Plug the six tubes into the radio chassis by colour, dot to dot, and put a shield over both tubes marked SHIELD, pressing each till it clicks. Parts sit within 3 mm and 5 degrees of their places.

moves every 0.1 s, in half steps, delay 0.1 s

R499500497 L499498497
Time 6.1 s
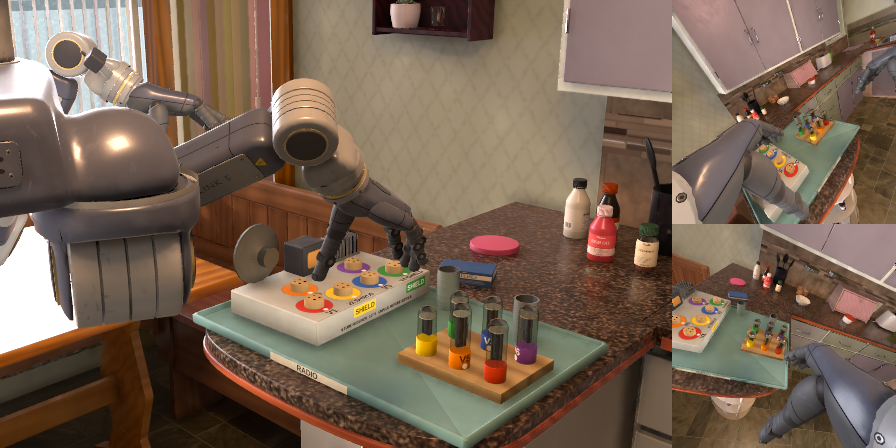C517 R510584484487596524585498553096t515488623i521606624m504606625r487607622l472604602e430569473 L450567549535591479409528471096t515512623i521394624m504394625r487393622l472396602e368594548

R499494497 L499494497
R499482497e500484500 L500482496e500484500
R500468496e498468499 L500468496e499470497
R500456496e500458500 L498456495e500458500
R498448495e503454502 L498446495e501450507
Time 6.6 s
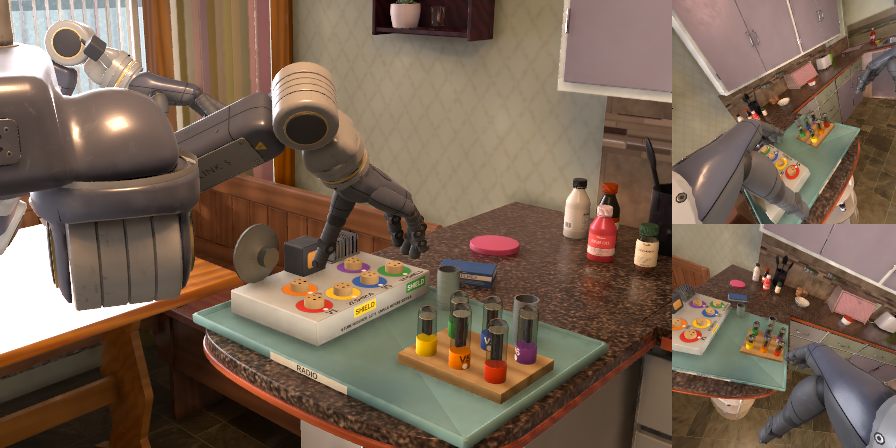C517 R510579484487596524585498553096t515488623i521606624m504606625r487607622l472604602e430565473 L450562549535591479409528471096t515512623i521394624m504394625r487393622l472396602e368590548

R497452496e502456501 L499450497e502454505
R499458497e500460500 L499458497e502460501
R499460497e500462500 L499460497e501464498
R499460497e500460500 L499460497e501462498
R500460496e498460499 L500460496e501462498
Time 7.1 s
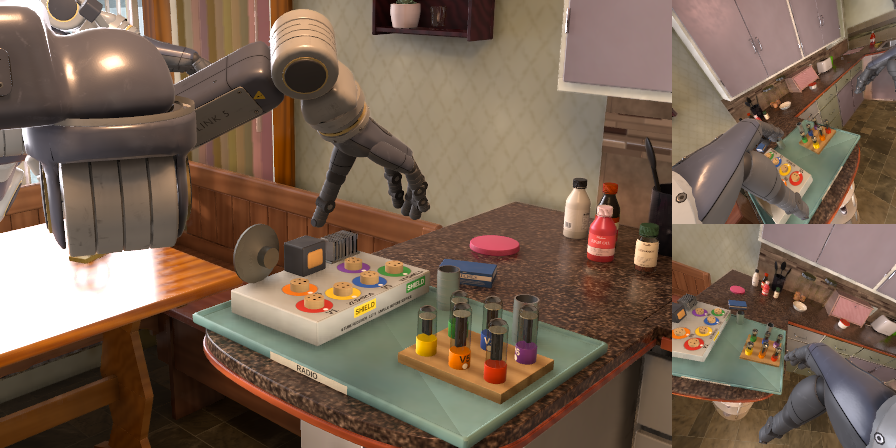C517 R510566485487596524585498553096t515488623i521606624m504606625r487607622l472604602e430553474 L450549549535591479409528471096t515512623i521394624m504394625r487393622l472396602e368577549

R500458496e500458500 L500458496e500460500
R500462496e498462499 L500460496e499462497
R499472497e496470495 L497472496e499472490
Re497484496 L497486496
hold
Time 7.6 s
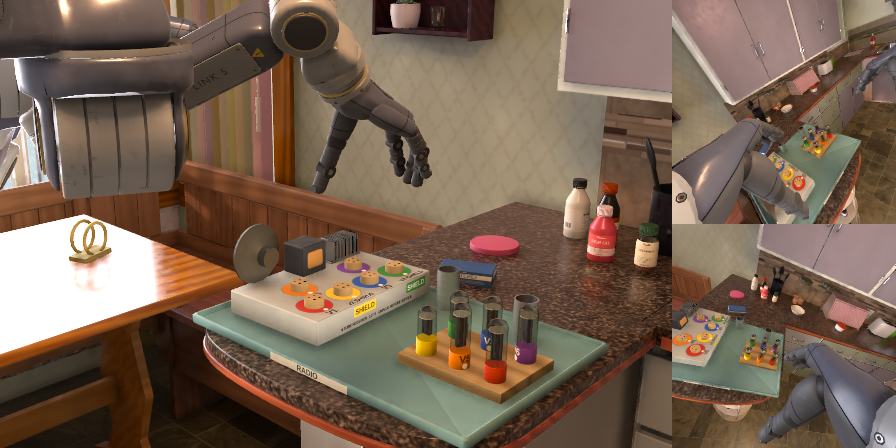C517 R510557484487596524585498553096t515488623i521606624m504606625r487607622l472604602e430541473 L450540549535591479409528471096t515512623i521394624m504394625r487393622l472396602e368567548

hold
hold
hold
L500498496
B506498496
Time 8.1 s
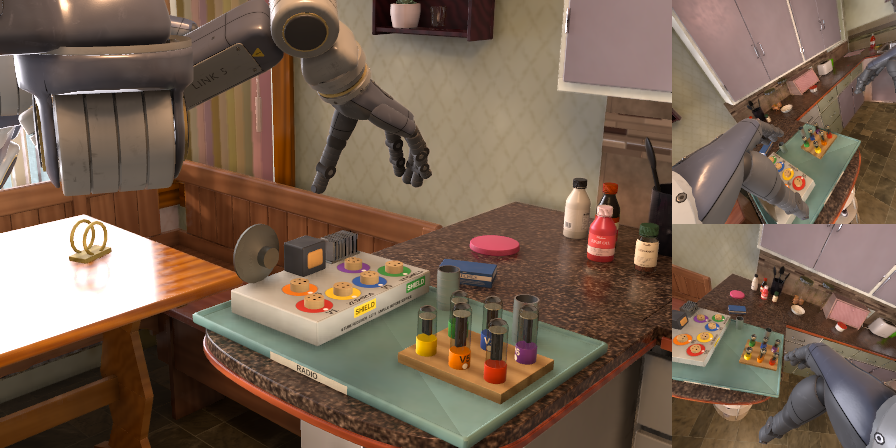C517 R510557485487596524585498553096t515488623i521606624m504606625r487607622l472604602e430542473 L450540549535591479409528471096t515512623i521394624m504394625r487393622l472396602e368567548

B518494489
B531489481
R516504500 B540486476
B543484474
B542485474
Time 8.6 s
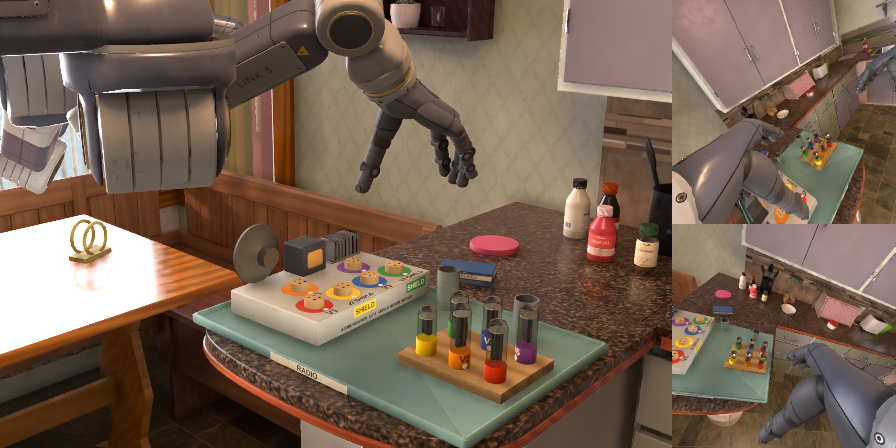C517 R527557482489596524588498547096t515488623i521606624m504606625r487607622l472604602e444541476 L471540550534591477407529477096t515512623i521394624m504394625r487393622l472396602e387567554

B536487478
B525491484
B512496493
hold
hold
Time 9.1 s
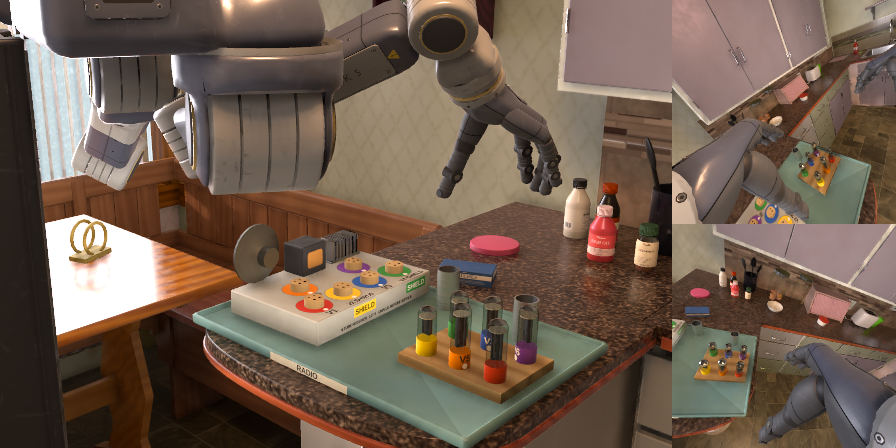C517 R546557478490596525591499542096t515488623i521606624m504606625r487607622l472604602e463542477 L494540549532592475406528482096t515512623i521394624m504394625r487393622l472396602e412567559

hold
hold
hold
hold
hold
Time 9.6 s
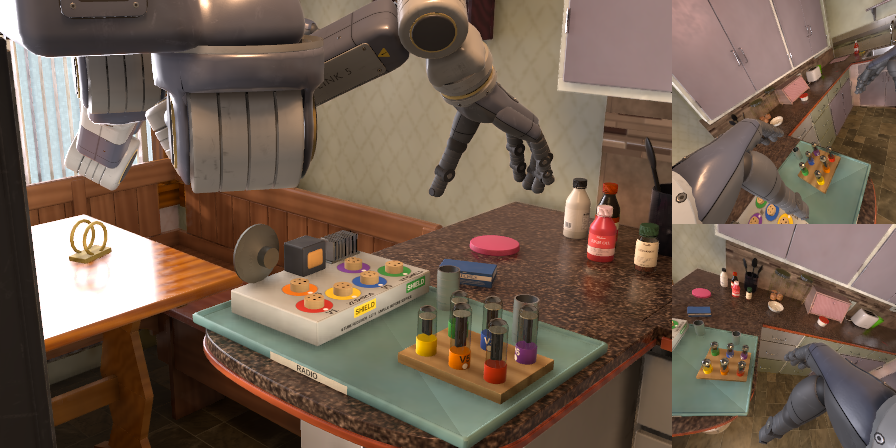C517 R545557479490596525591499542096t515488623i521606624m504606625r487607622l472604602e464542477 L493540550532591475406528482096t515512623i521394624m504394625r487393622l472396602e412567559

hold
R493498496 L493498496
hold
R502500497 Li501500500r500513502l500503502
Li502500500m501500500r501546492l502524507
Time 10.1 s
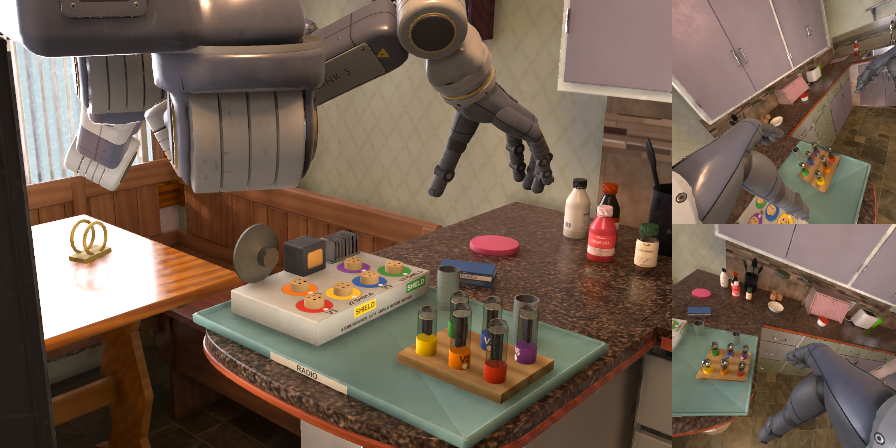C517 R545557479490596525591498542096t515488623i521606624m504606625r487607622l472604602e464542477 L493540550532591475406528482096t515512623i521394624m504394625r487396622l472396603e412567559

Lm502500500r502561468l506556494
Li502500500r502550450l507561465
Lr501521456l504539454
Lr501505475l502510464
L497498496l500500488
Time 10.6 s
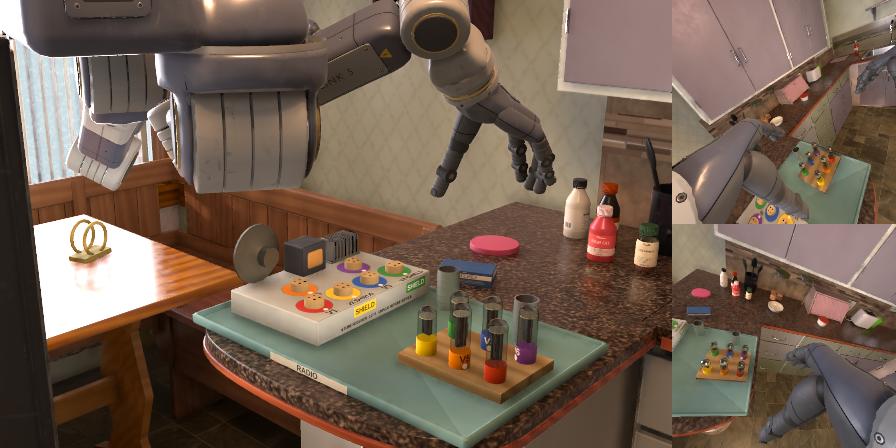C517 R545557479490596525591498542096t515488623i521606624m504606625r487607622l472604602e464542477 L493540550532591475406528482096t515512623i524395624m506394625r489460570l478462565e412567559

Lt500499501i500503501m500502500r501500496l501499494
R498498495 L502502497t500490501i500513501m500510500
R496496491 L505506496502500501500t500489501i500514501m500512500
R488492480 L513522493503498504500t500485501i500512500m500512500
R478486465 L523542492504498505500t500487500i500510499m500512500
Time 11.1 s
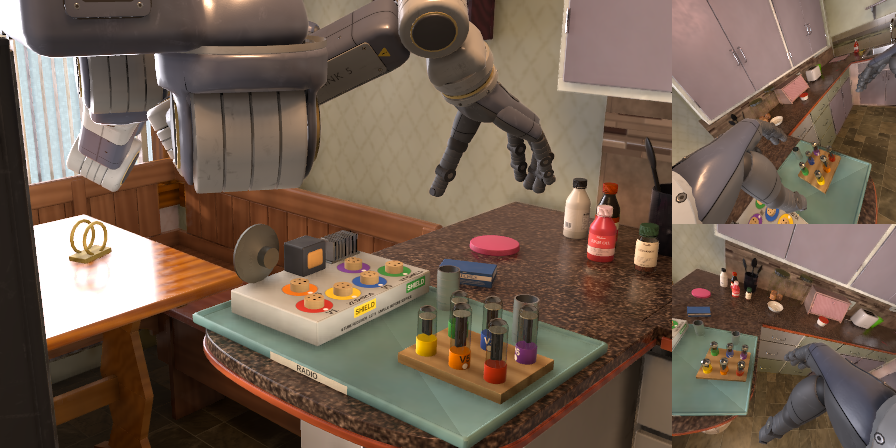C517 R544556477490596525591498542096t515488623i521606624m504606625r487607622l472604602e464541477 L495543550531592476405527482078t515501624i524409626m506406625r490460566l479461559e413568559

R468480447e492474502 L535562490505496507500t500487500i500511500m500512500
R460474436e479434500 L546580487508494511500t500487500i500512500m500512500
R457472430e481430501 L551590487509494512500t500490500i500505500m500511500
R455472429e505456503 L553592486510496510500t500497500i500505500m501505500
R463478440e521478507 L554594489510496510500t500498500i500503500m501504500
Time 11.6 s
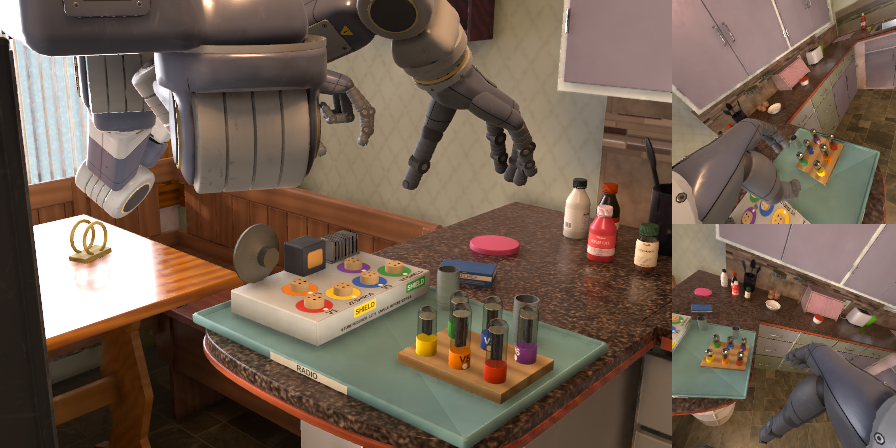C517 R533550461491596526591498542096t515488623i521606624m504606625r487607622l472604602e461529478 L507565548523596483404519480047t515484624i524422625m506422625r490460566l479461559e418578553

R473484455e529490509 L554594489509494512500i500502500m500501500
R484490471e526496507 L554594489509494512500t500490499i499505500m500506499r500500498l500500499
R493494484 L556594490509494512500t500499500i500501500m500501500r499500500l500500501
L554594489509494512500t499500500
L552594488509494512500t500503500r500500501l500500501e528514483
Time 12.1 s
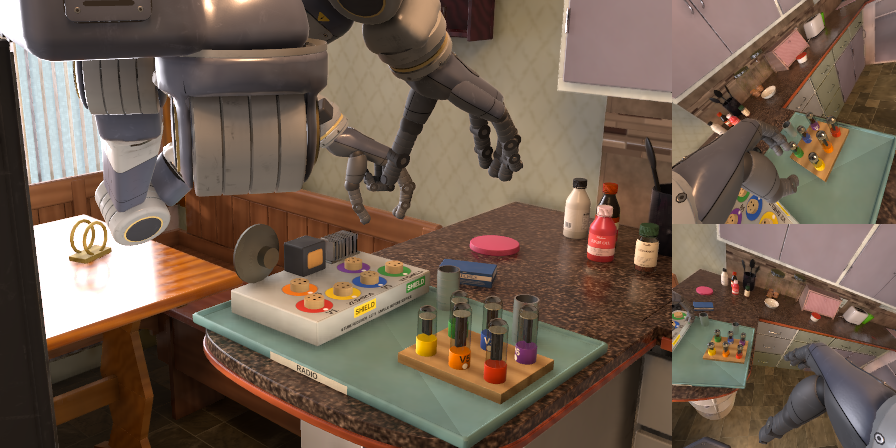C517 R530547454490596525591498542096t515488623i521606624m504606625r487607622l472604602e466527479 L522592546511599492403509476040t515480624i524426625m507425625r490460566l479461560e426586547

L552594488509494512500t500501500i500499500e530510487
L552592490510494510500e537510491
L546580491509494509500
L538564494505494507500
L525542496504496505500
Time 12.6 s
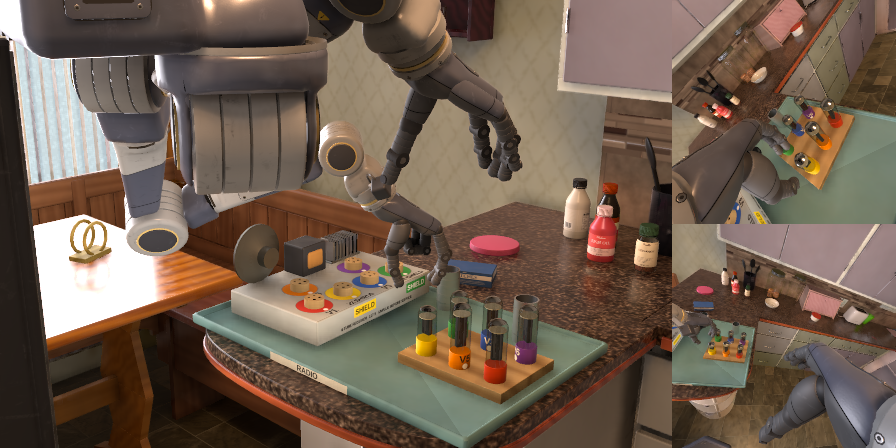C517 R530547454490596525591498542096t515488623i521606624m504606625r487607622l472604602e466527479 L534614544501600498404501472042t515481624i524425625m507425625r490460566l479461560e434588545

L512520495
L502506497
hold
hold
hold
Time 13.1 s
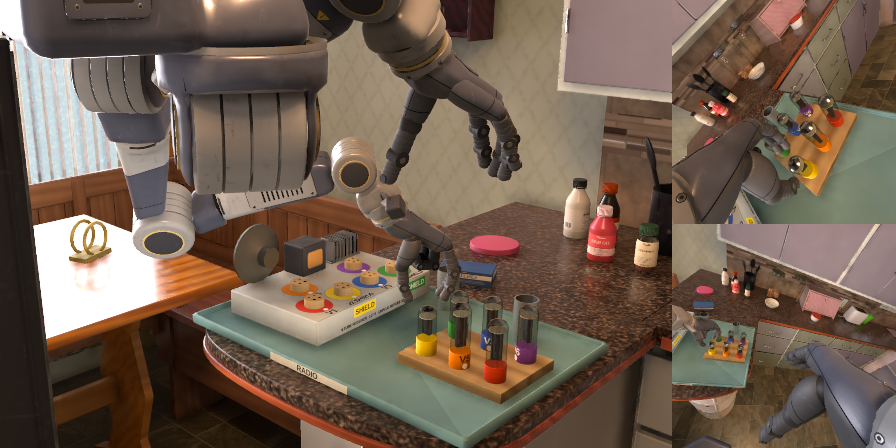C517 R529547454490596525591498542096t515488623i521606624m504606625r487607622l472604602e466527479 L537618544500600500404500471042t515481624i524425625m507425625r490460566l479461560e437589544

hold
hold
R498498495 L500498496
R498498492 L498496495
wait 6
L502510497
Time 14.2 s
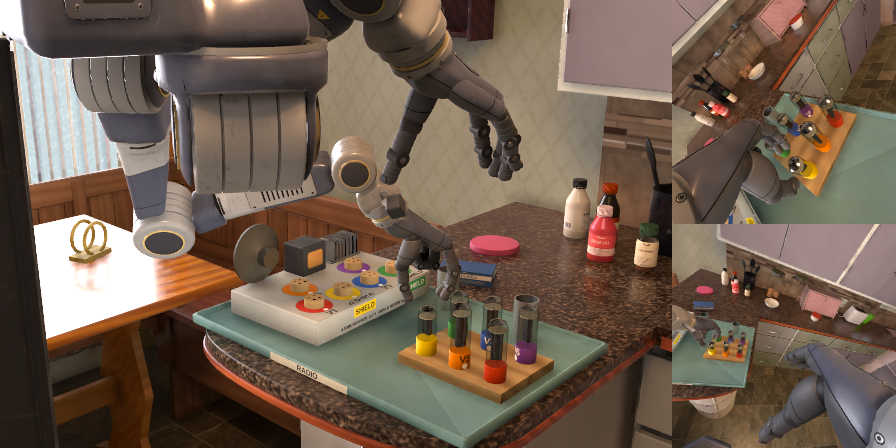C517 R529547454490596525591498542096t515488623i521606624m504606625r487607622l472604602e466527479 L537618544500600500404500471042t515481624i524425625m507425625r490460566l479461560e437589544

L505522498
L503530499
L501532498t500496500i500504500m500504500
L499528497t500495500i500505500m500505500
L499520497i500505500m500505500
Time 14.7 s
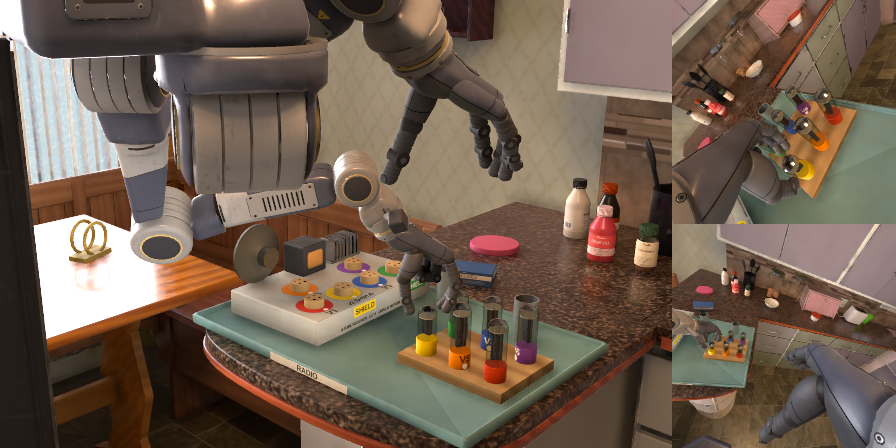C517 R530547454490596525591498542096t515488623i521606624m504606625r487607622l472604602e466527479 L538624544500600500404500471041t515481624i524426625m507425625r490460566l479461560e436591541

L499512497t500496500i500505500m500505500
L499506497t500497500i500505500m500505500e502496505
Lt500497500i500505500m500505500
Lt500496500i500505500m500505500
Lt500501500i500506500m500501500
